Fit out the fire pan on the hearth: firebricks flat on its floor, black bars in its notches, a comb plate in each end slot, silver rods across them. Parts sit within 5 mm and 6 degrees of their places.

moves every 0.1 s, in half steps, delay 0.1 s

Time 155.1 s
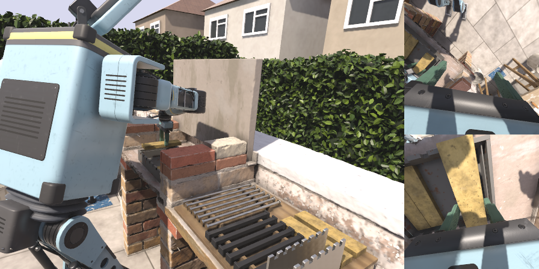C515 R452604572497600506449493586056e493534502 L359530556500600500409500542109e288504546

R503514499e497508501
R502504501e500502500
hold
hold
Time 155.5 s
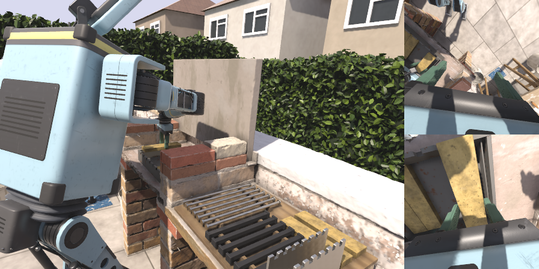C515 R452607572497600506449493586056e492536503 L359530556500600500409500542109e288504546

hold
hold
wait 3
R501496498
hold
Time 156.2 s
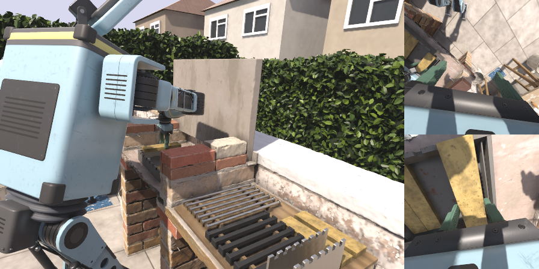C515 R452607572497600506449493586056e492536503 L359530556500600500409500542109e288504546

hold
hold
R503498499503500495500
R503498499506500490500
R501504498505500491500
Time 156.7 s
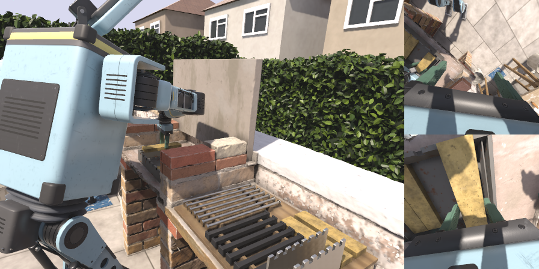C515 R452607572499600507449493586056e492536503 L359530556500600500409500542109e288504546

R498510499
R497514498
R495514497
R497514498499500502500
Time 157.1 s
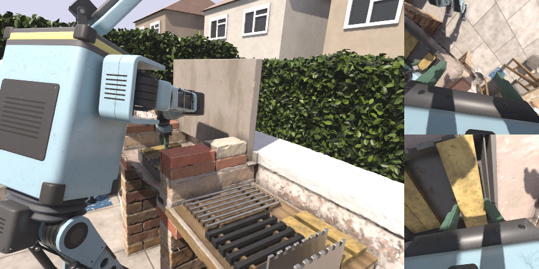C515 R452610572503600509448493585056e491537503 L359530556500600500409500542109e288504546

R498518499
R502522501496500507500
R503528502494500510500
R503532502
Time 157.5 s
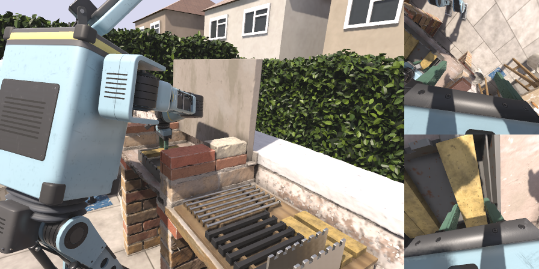C515 R452615572499600507449493585056e490541502 L359530556500600500409500542109e288504546

R500532500
R498524499
R500516500
hold
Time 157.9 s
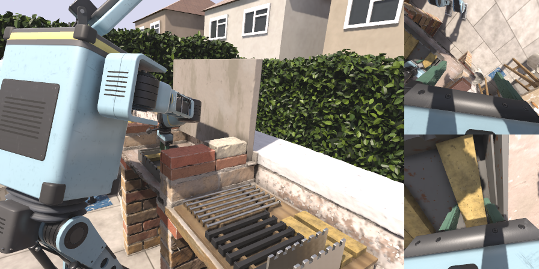C515 R452621572498600506449493586056e488544502 L359530556500600500409500542109e288504546

hold
hold
R500500500502500501510
R500500500500500500507
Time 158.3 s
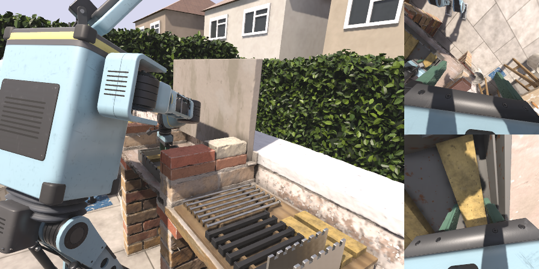C515 R452622572498600506449493586056e488545502 L359530556500600500409500542109e288504546

hold
hold
hold
hold
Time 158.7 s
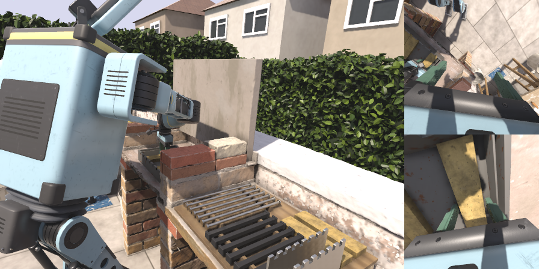C515 R452622572498600506449493586063e488545502 L359530556500600500409500542109e288504546

R501478498e511482502
R501450498e520466502
R500414500e525452501
R499390497e528444500
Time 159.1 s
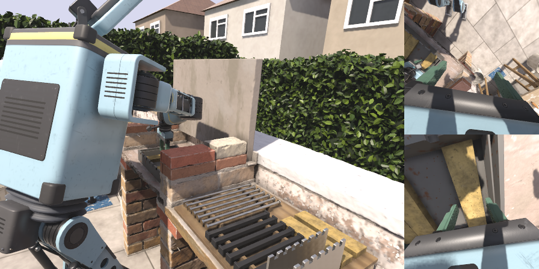C515 R452612572498600506449493586063e491539503 L359530556500600500409500542109e288504546

R506376490e535434495
R518380478499502502500e543436486
R542398453500512500500
R564426426500522500500
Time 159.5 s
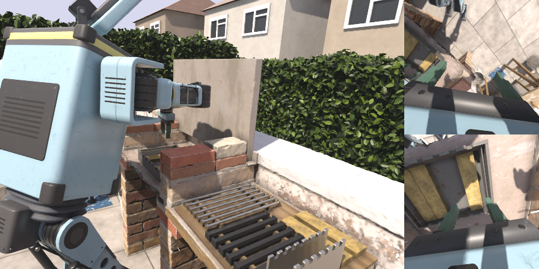C515 R457587567498600507452493587063e502525499 L359530556500600500409500542109e288504545

R580454410500526500500
R587464403500526500500e594478411
R588470401498526499500e586480404
R586472400497528501500e577482397
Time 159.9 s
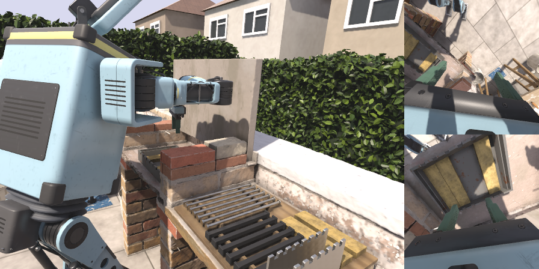C515 R475577547499600508470492595063e522520480 L359530556500600500409500542109e288504546

R586474400497526501500
R587472403500526500500
R585476399500528500500
R583476398500530500500
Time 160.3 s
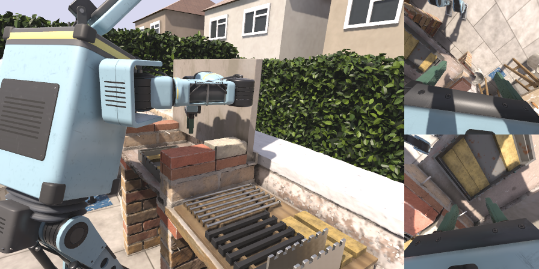C515 R493571525501600509489491599063e535518455 L359530556500600500409500542109e288504546

R580482394498528499500
R577488392498526499500
R574492388498524499500
R572496389499524502500
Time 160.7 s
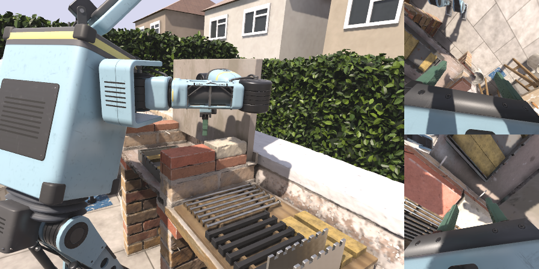C515 R508568505503600508507491599063e538518433 L359530556500600500409500542109e288504545

R572502389499524502500
R572508392500524500500
R578516398500524500500
R584524403500524500500e457508391
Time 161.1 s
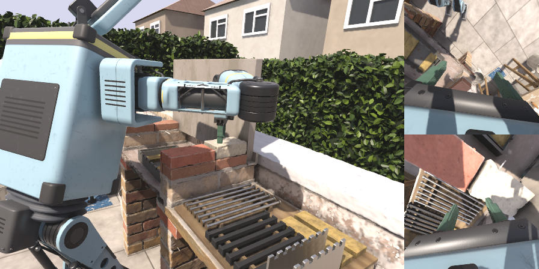C515 R527570478504600508527491596063e532518397 L359530556500600500409500542109e288504546

R589534411500528500500
R593542416500530500500
R597548422498530499500
R599550426501528498500
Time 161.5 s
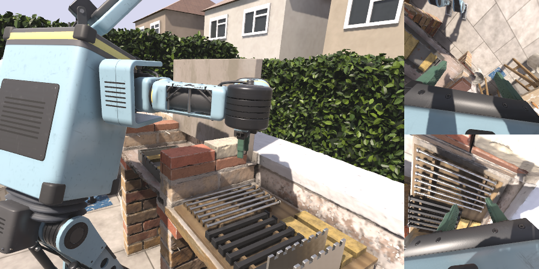C515 R547578460505600507546492588063e523519381 L359530556500600500409500542109e288504546

R600550429501526498500e479504472
R598550428501526498500e489508487
R598552427500526500500e498506496
R601552427500526500500
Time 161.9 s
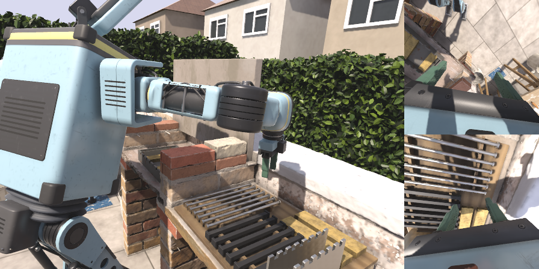C515 R568589443506600506563491577063e520520378 L359530556500600500409500542109e288504546

R600550429501526498500
R600552429499526497500
R599552430501526498500
R598552432501526498500
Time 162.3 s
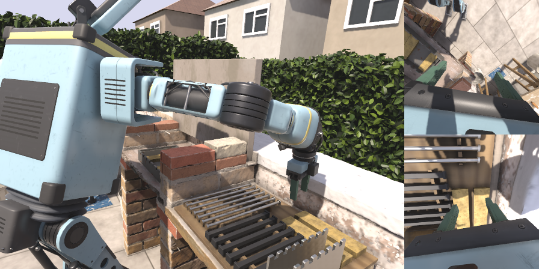C515 R589600427508600505576491564063e524520383 L359530556500600500409500542109e288504545

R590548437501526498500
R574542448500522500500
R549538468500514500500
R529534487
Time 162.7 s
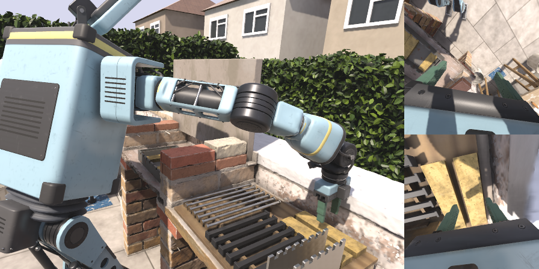C515 R605610415508600504585491551063e531522396 L359530556500600500409500542109e288504545

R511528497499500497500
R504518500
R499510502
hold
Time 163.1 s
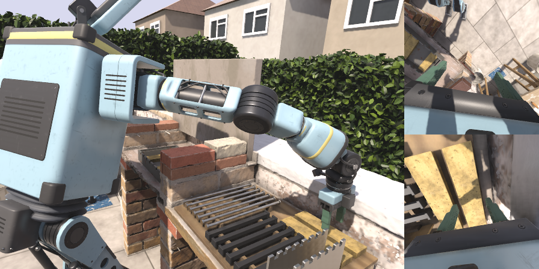C515 R606614414509599504585490551063e533524400 L359530556500600500409500542109e288504545

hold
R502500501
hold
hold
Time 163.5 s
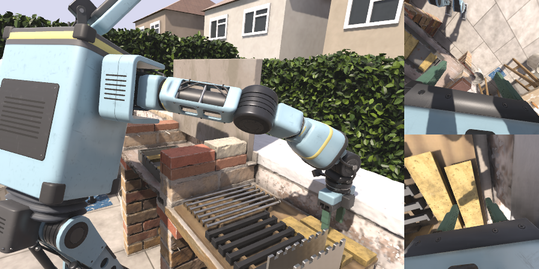C515 R606614415509599504585490551063e533524400 L359530556500600500409500542109e288504545

hold
R502506489498500503500
R505512480497500505500
R506518482
R503524490499500502500
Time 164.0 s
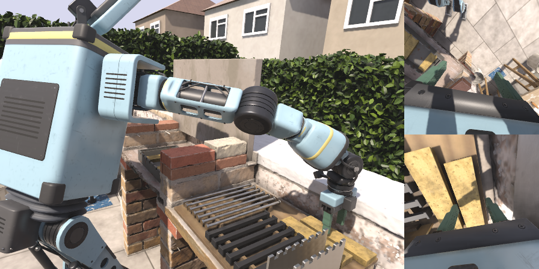C515 R607616412507600502585493552063e534526405 L359530556500600500409500542109e288504545

R500524496
R501518498
hold
R500504500
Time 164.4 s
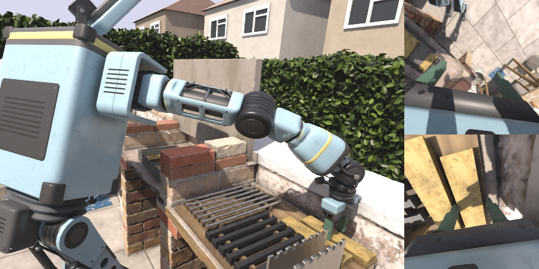C515 R607620411507600502585493552063e535529408 L359530556500600500409500542109e288504545

hold
hold
R500498500500500500460
R500498500500500500460
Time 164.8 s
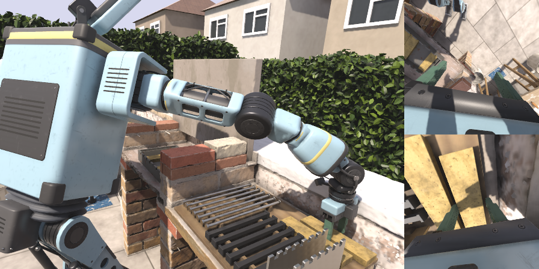C515 R607621411507600502585493552063e535529408 L359530556500600500409500542109e288504545

R502500501500500500460
R500500500500500500490
R500500500500500500490
R500500500500500500490
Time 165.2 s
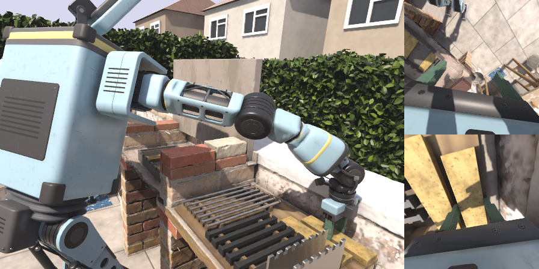C515 R607620411506600502585494552056e535529408 L359530556500600500409500542109e288504545

hold
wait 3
R499478502
R493456505
R473444514502494501500
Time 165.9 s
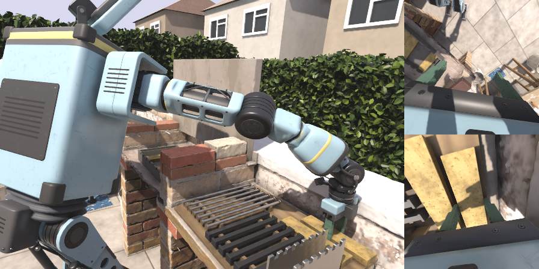C515 R607618411506600501585494552056e534526404 L359530556500600500409500542109e288504545

R454442527502488501500
R444440537500484500500
R430438545500482500500e461474428
R419438552500478500500e459474435
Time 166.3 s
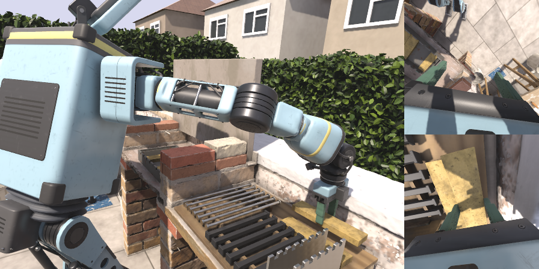C515 R597606417506600502581494559056e527520386 L359530555500600500409500542109e288504546

R409434556500476500500
R405430560502474501500
R403432559501474503500
R402432561499476502500e477492472
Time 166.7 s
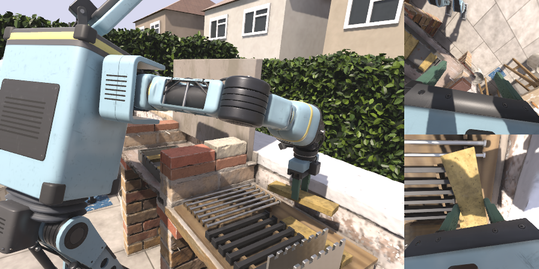C515 R578592430506600504569493572056e519515376 L359530556500600500409500542109e288504546

R402434561499476502500e483498481
R402432561501474503500e490498489
R404436562501474503500e500498500
R402438568499472502500e513500514
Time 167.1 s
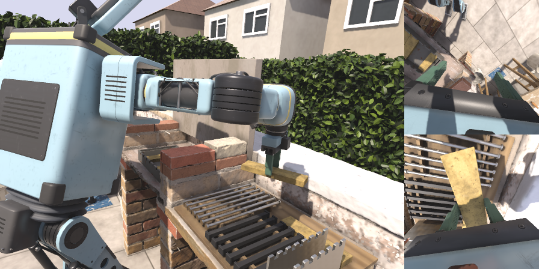C515 R558578443505600505555493583056e516515373 L359530556500600500409500542109e288504546

R405446576499472502500e525502529
R409456584499472502500e538506546
R412466595501472503500e551512567
R418476600501474503500
